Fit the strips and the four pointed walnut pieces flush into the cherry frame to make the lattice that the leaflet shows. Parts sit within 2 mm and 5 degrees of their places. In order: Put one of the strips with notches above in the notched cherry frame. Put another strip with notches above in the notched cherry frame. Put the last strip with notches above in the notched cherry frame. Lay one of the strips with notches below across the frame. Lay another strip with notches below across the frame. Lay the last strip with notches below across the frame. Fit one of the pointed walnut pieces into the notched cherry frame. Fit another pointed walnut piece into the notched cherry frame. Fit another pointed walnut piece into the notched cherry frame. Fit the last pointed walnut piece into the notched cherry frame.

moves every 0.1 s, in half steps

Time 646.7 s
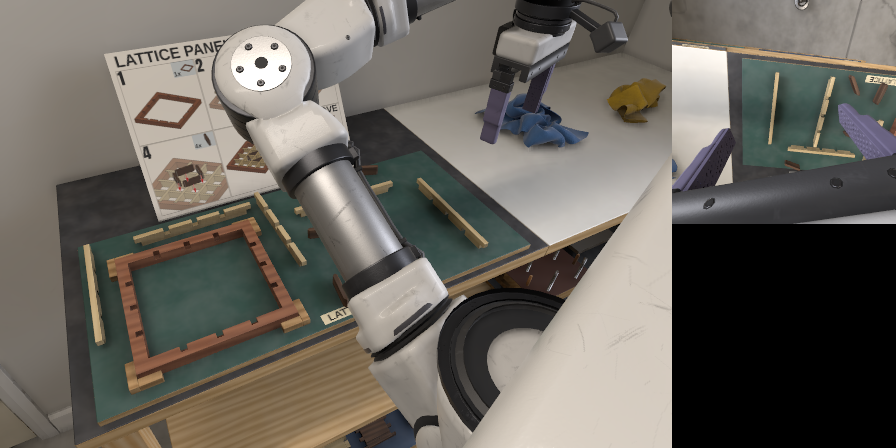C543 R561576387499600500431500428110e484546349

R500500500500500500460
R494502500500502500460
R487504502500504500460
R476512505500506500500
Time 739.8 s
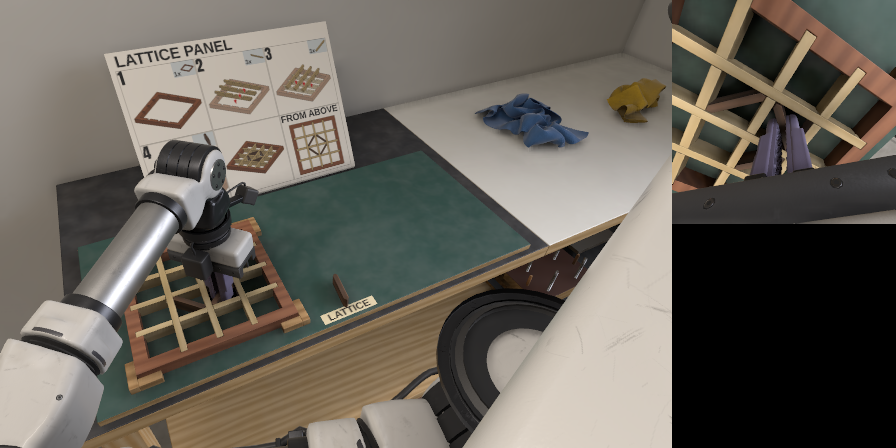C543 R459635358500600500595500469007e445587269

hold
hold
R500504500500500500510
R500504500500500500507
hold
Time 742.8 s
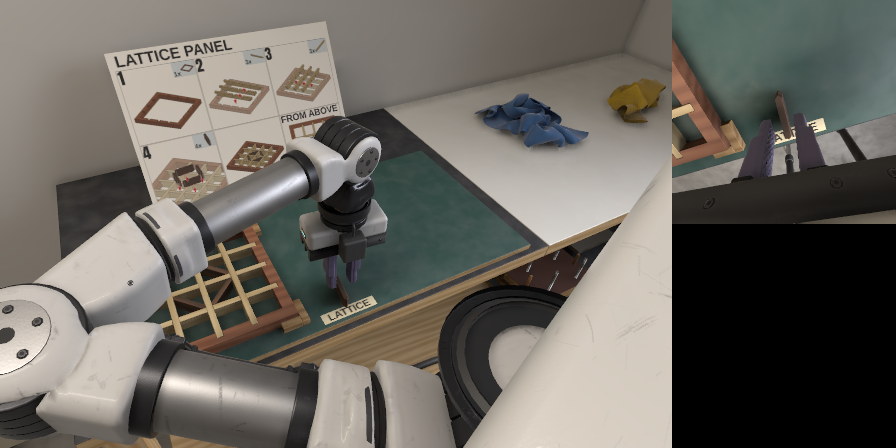C543 R504630361499600500594501535022e445573292

R499538499
R500530500
R500518500
R500506500
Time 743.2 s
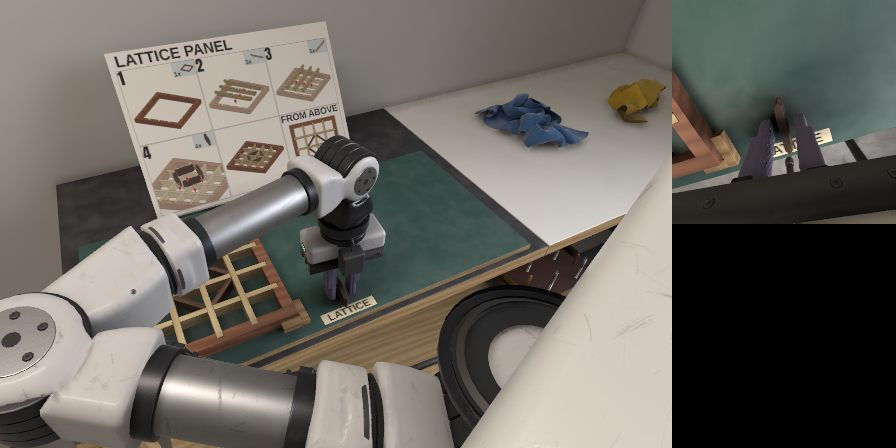C543 R504636360499600500594500535022e444576292

hold
R500498500500500500478
hold
hold
hold
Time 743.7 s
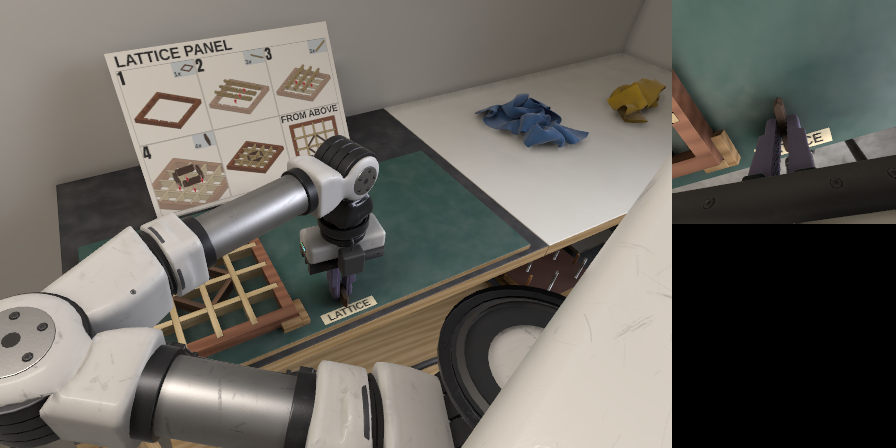C543 R504636360500600500594500535007e444576292

hold
hold
hold
R500490500
R500478500
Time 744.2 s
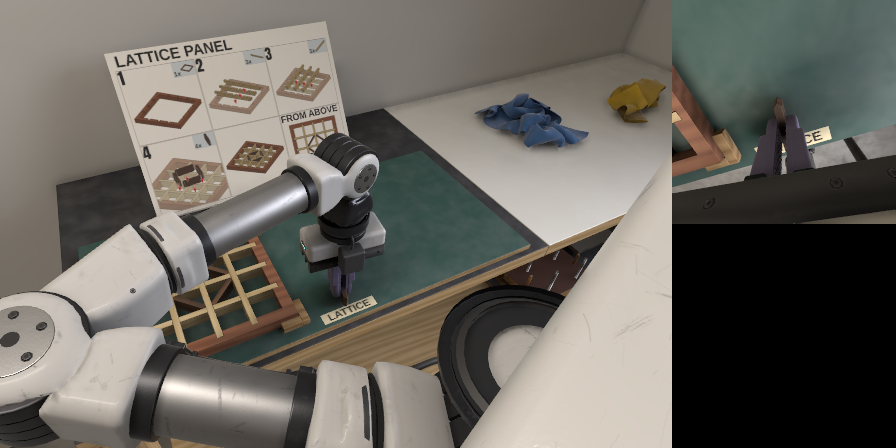C543 R504634360499600500594500535007e444575292

R500464500
R497458500
R483462501500506500500
R466470502500512500500
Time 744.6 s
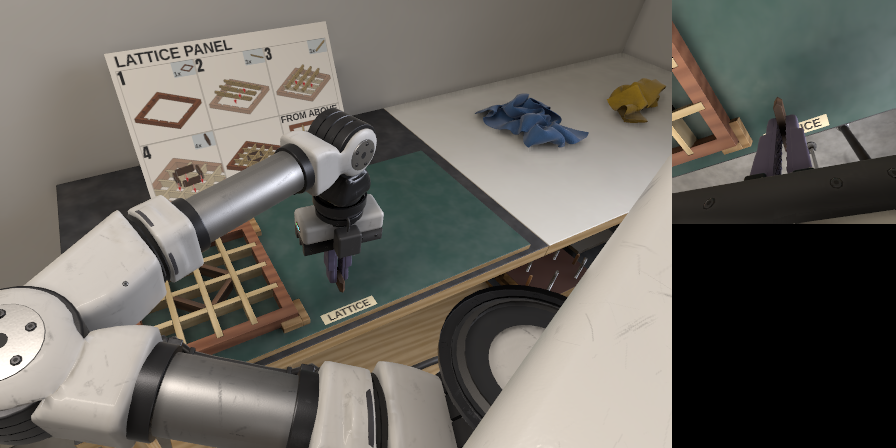C543 R501626361499600500595501532007e445572291

R441478503500518500500e497516462
R417484503500524500500
R402492503500530500500
R398500505500532500500
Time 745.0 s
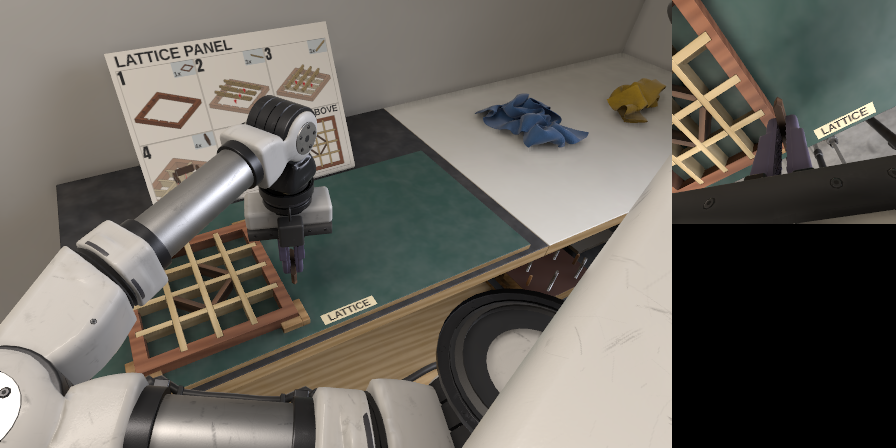C543 R483623361500600500599500513007e444576281

R395508505499532501500
R395512505500532503500
R397514504501532501500
R397516504500532500500
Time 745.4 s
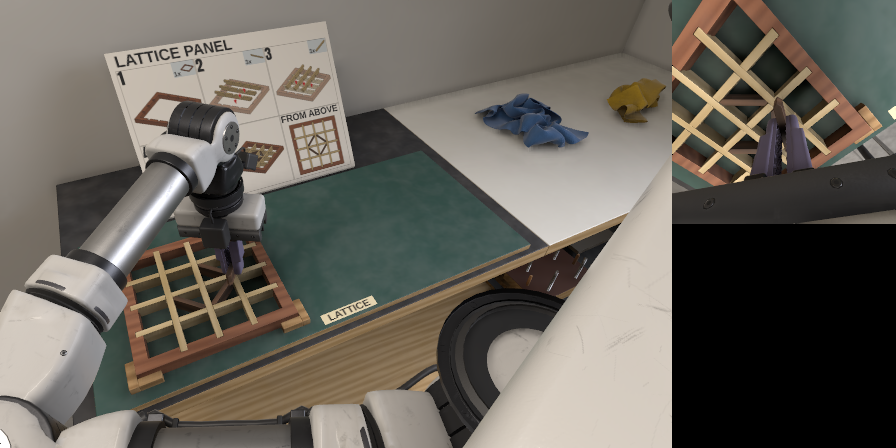C543 R460625363500600500599500489007e444581275

R401518505499530501500
R412516504500528503500
R435512503501522501500
R458508502500514500500
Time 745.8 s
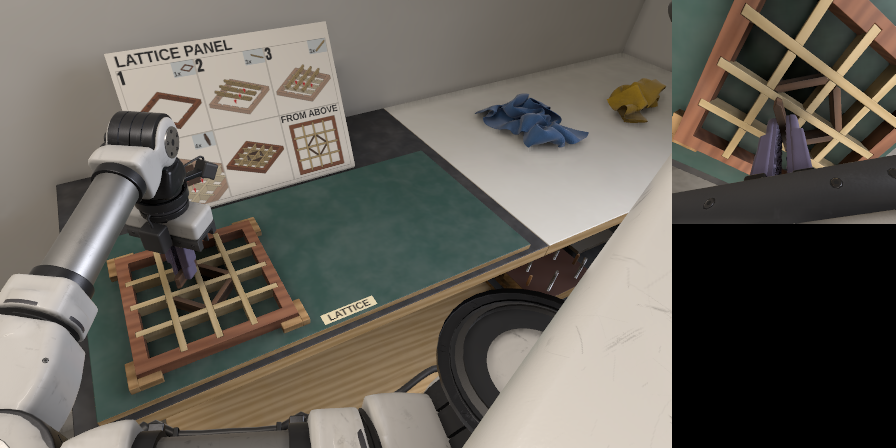C543 R444628363500600500596500471007e444584274

R479504502
hold
R500498500
hold
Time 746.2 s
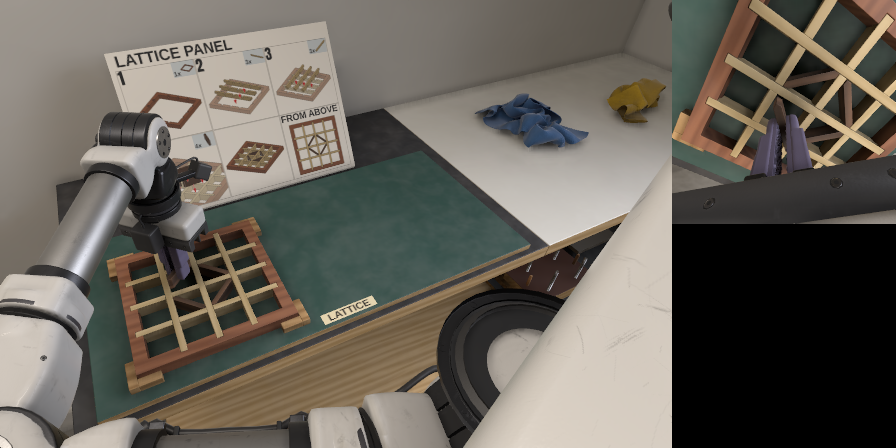C543 R442628364500600500595500470007e444584274

hold
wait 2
R500504500500502500500
R500508500
R500508500500502500500
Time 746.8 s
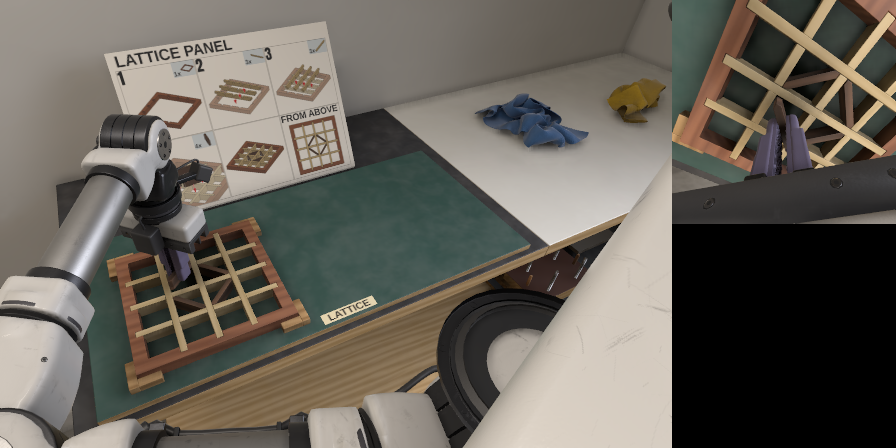C543 R442629364500600500595500469007e444584274

R500508500
R500512500
R500514500
R501516499
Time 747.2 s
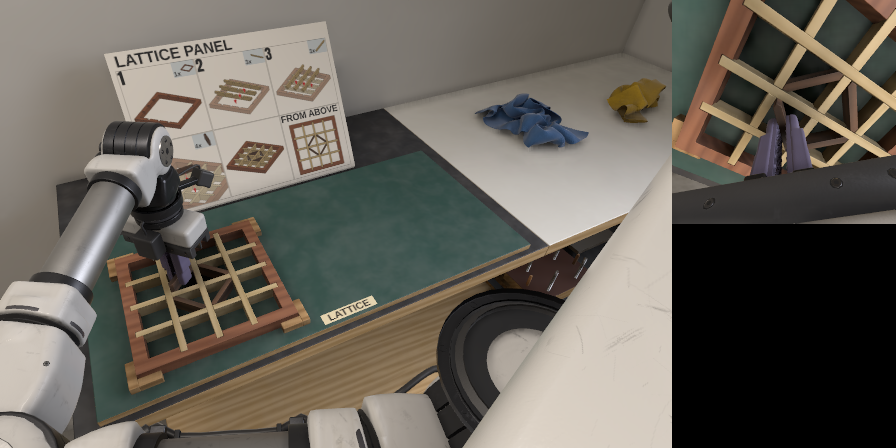C543 R442632364500600500595500469007e444585274

R501518499
R500516500
R500514500
R500508500
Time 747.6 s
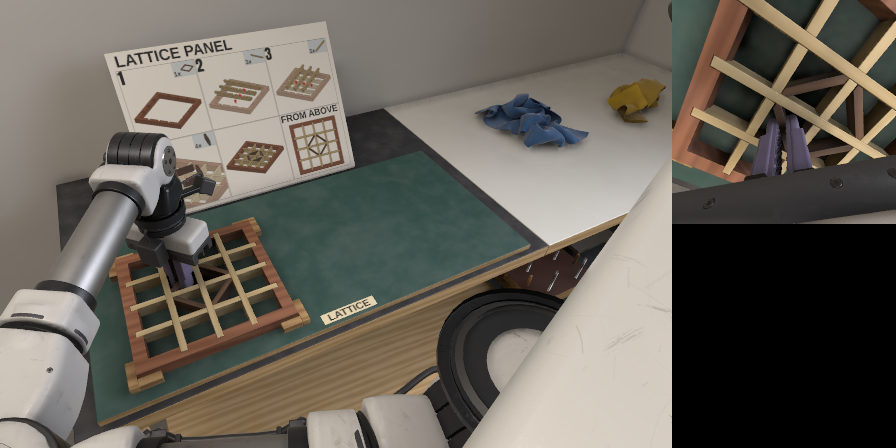C543 R442635364500600500595500469007e444587274

hold
hold
R499502499500500500510
R499502499500500500507
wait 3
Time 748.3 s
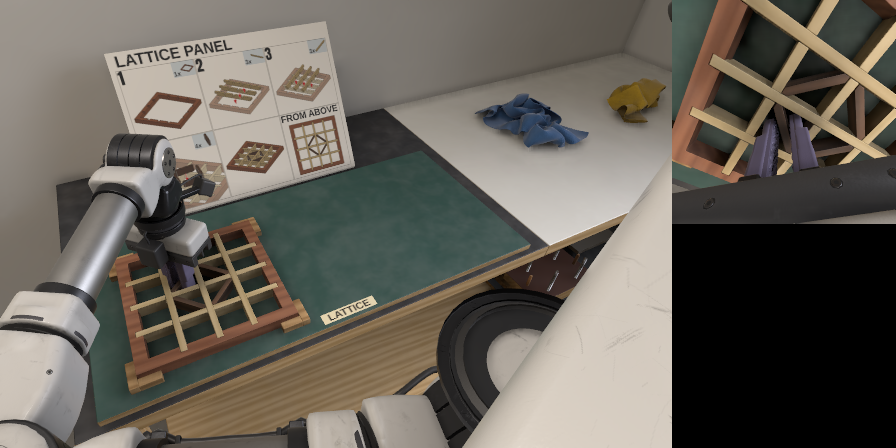C543 R442635363500600500595500469014e444587273

hold
R501488501
R501470501
R500452503500500500540
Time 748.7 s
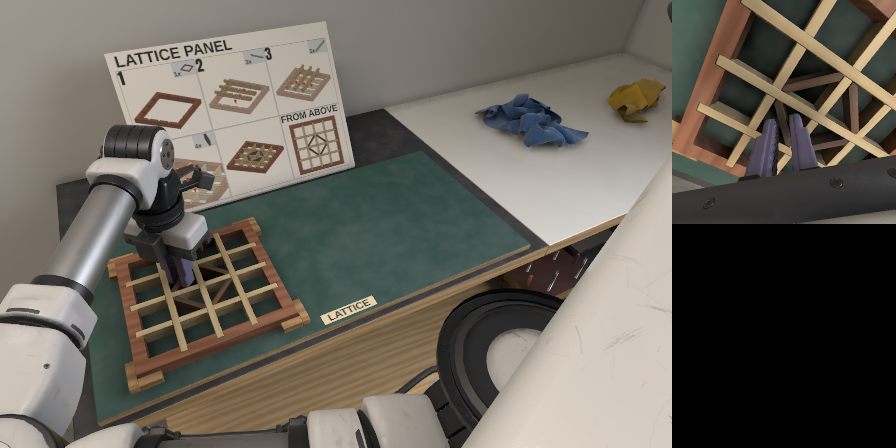C543 R442631364500600500595500469014e444586274

R503442506500500500540e503452506
R508434512500500500540e505438513
R514424518500500500540
R515424519500500500540e508442521
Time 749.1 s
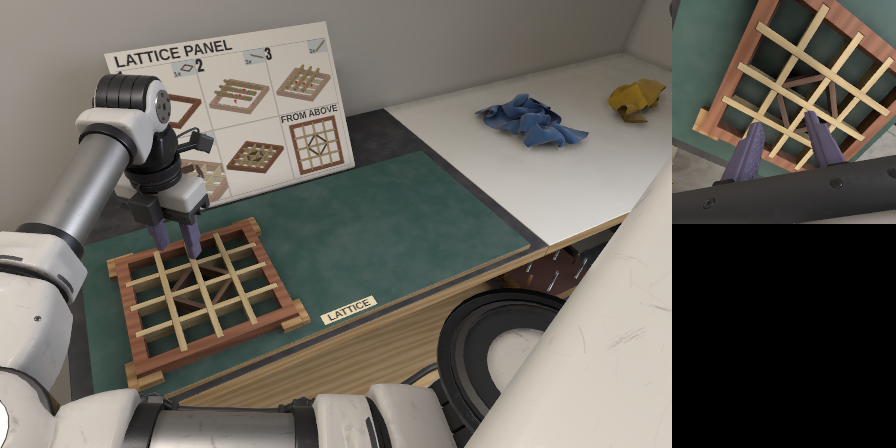C543 R444616366500600500595500469051e445575277

R514432521500500500536e512434519
R512444519e511448518
R510462512e506472514
R505480507e503488508
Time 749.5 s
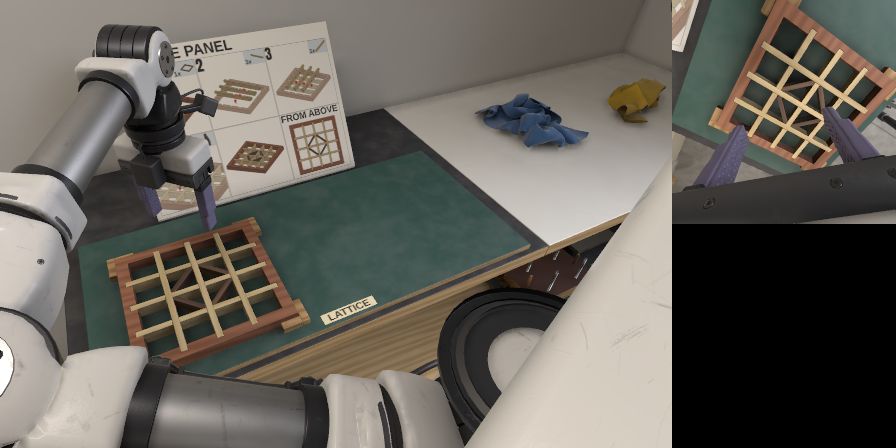C543 R447605370500600500595500469080e447564280

Re501494501
hold
hold
hold
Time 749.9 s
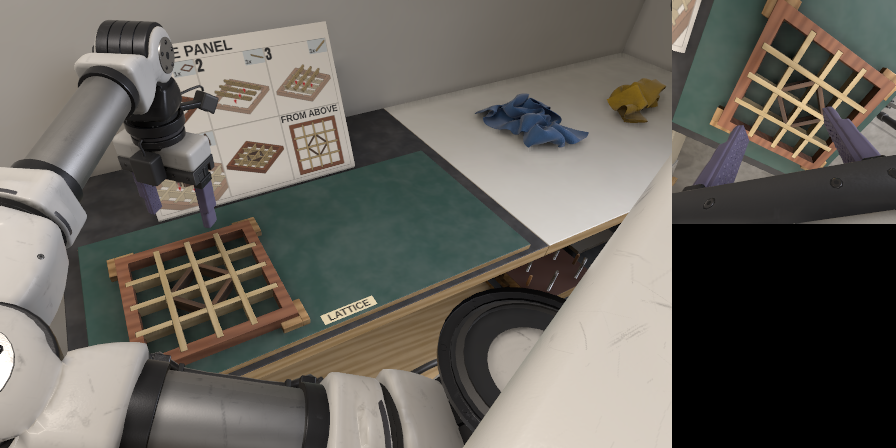C543 R447605370500600500595500469080e447563281

hold
hold
hold
hold
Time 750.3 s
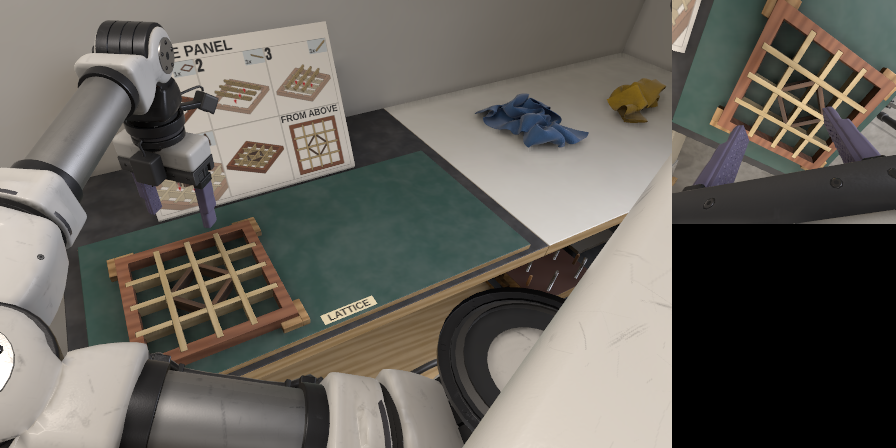C543 R447605370500600500595500469080e447563281

hold
hold
hold
hold
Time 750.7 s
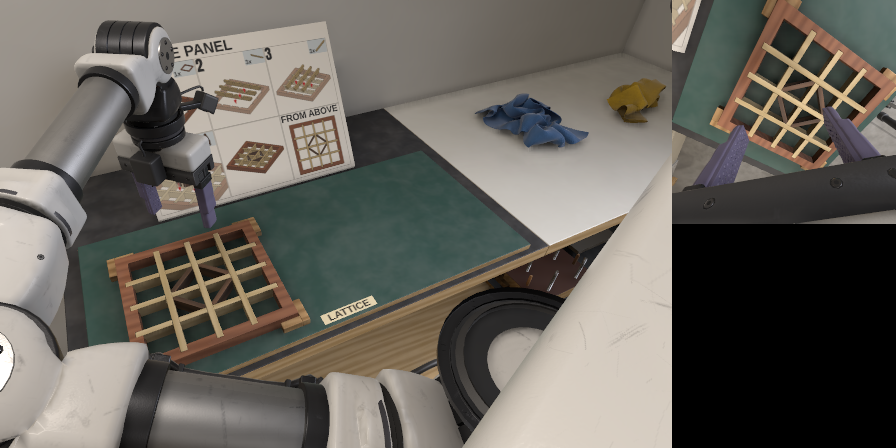C543 R447605370500600500595500469080e447563281

done
